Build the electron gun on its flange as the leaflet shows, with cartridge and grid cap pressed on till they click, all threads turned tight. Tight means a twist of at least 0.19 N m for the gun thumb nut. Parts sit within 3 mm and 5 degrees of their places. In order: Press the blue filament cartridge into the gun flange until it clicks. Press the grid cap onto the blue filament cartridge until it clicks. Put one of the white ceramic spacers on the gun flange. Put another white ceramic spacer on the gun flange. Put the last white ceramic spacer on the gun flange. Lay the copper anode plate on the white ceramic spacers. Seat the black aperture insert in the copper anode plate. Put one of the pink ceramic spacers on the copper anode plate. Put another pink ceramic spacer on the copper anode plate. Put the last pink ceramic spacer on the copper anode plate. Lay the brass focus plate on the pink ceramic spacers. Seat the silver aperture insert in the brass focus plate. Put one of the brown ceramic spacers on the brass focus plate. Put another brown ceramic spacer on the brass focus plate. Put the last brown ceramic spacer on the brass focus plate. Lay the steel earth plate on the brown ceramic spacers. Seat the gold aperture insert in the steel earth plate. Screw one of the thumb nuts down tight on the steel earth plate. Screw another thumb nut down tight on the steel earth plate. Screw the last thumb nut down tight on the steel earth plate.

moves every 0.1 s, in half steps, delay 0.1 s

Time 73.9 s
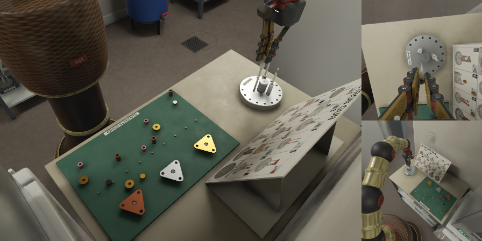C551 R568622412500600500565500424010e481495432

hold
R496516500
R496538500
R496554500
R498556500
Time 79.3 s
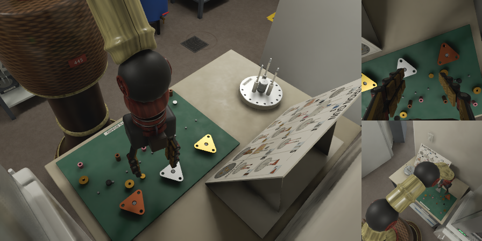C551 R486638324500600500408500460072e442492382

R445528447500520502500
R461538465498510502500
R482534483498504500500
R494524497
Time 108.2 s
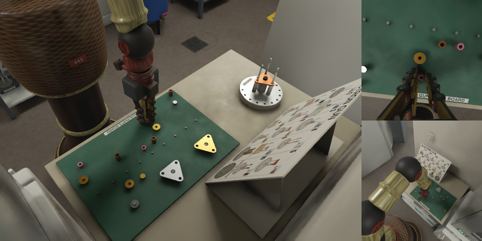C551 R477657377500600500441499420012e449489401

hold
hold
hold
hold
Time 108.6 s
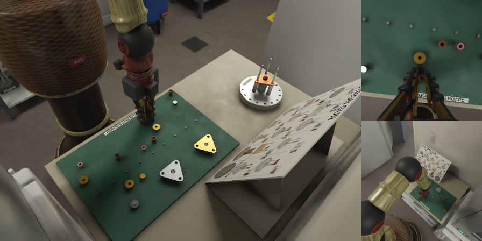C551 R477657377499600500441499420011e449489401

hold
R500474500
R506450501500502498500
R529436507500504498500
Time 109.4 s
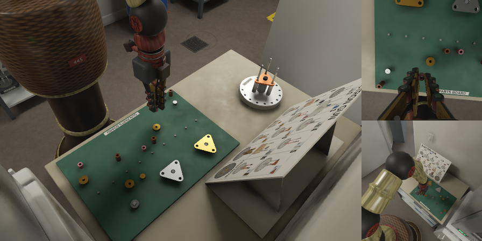C551 R488643381500600500437500422011e449480409

R593468530502514498500
R591468530502514498500
R591468528500514498500
R591470528500516498500
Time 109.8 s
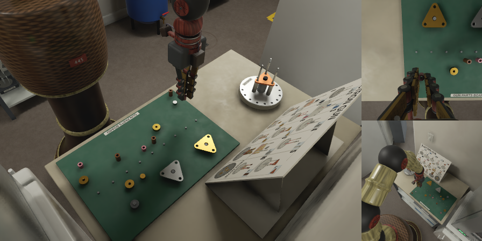C551 R511636388499600500428499430011e459481418

R593468528500516498500
R593470528502514498500
R593470528502514498500
R593468528500514498500
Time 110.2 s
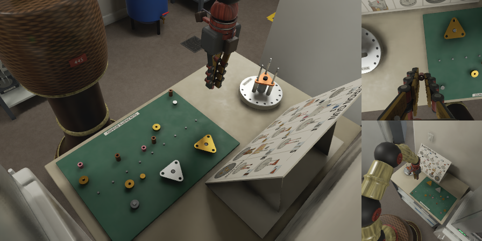C551 R532630394499600500421499439011e467484422

R593468528500514498500
R591468530500514498500
R591468530500514498500
R593468528500514498500
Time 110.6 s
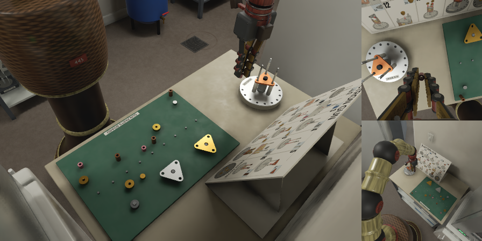C551 R550624400499600500415499447011e473488426

R591470528500514498500
R581474525500510498500
R568478522500506498500
R550496516502504498500
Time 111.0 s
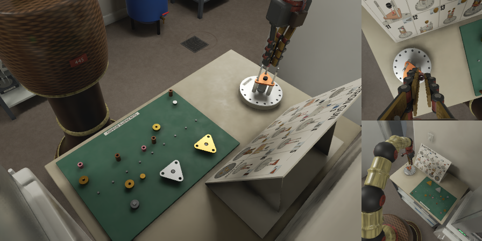C551 R573618406499600499410499456011e483499430

R531514511
R512524505500502498500
R502520500
R496510500
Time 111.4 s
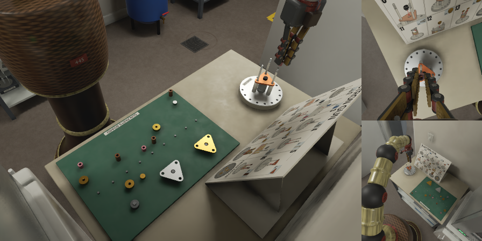C551 R579622408499600500409499458011e487505431

hold
hold
hold
R496500500
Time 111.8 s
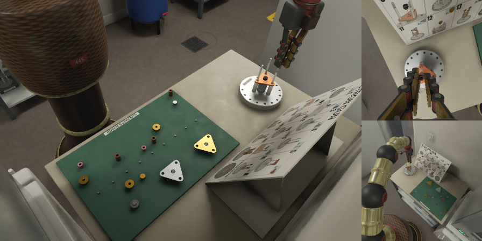C551 R579623409500600500409500458011e487505431

R496502500
R496504500
R496504500
R496504500
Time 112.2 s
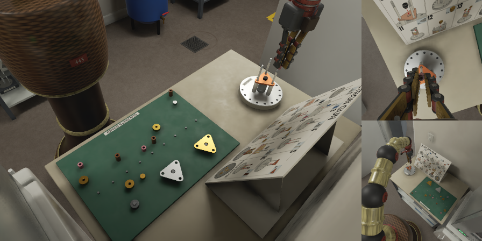C551 R579624409500600500409500457011e487506430

R496508500
hold
hold
hold
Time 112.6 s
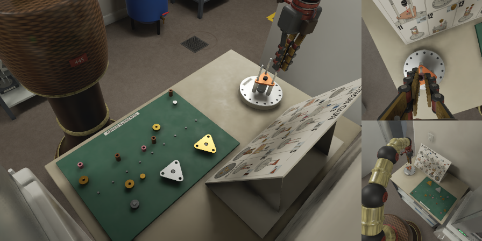C551 R579626409499600500409499458011e488507430

R496516498
R496538498
R498556498
R498558498
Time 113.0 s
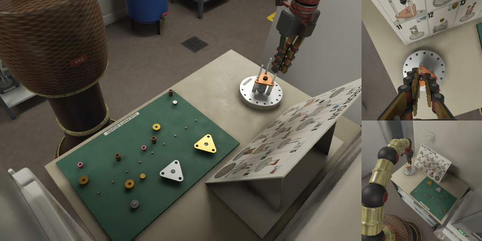C551 R579631409500600500409500457011e489512430

R498542498
R496524498
hold
hold
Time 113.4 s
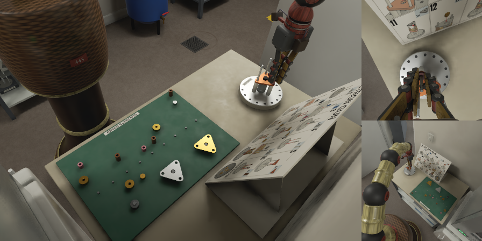C551 R579640409500600500409500457011e490516430

R498498500500500500510
R498498500500500500509
hold
hold
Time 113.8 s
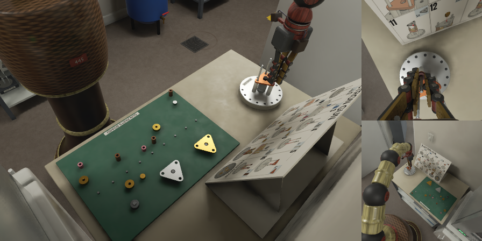C551 R579640409500600500409500458011e490517430

hold
R494496501
hold
hold
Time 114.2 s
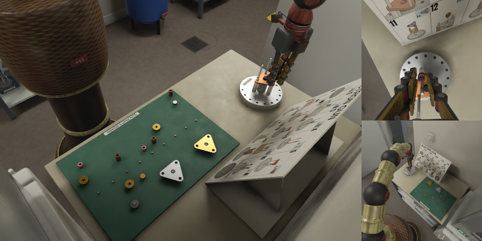C551 R579641408500600500409500458020e490516430

R496494500
hold
hold
R496476500
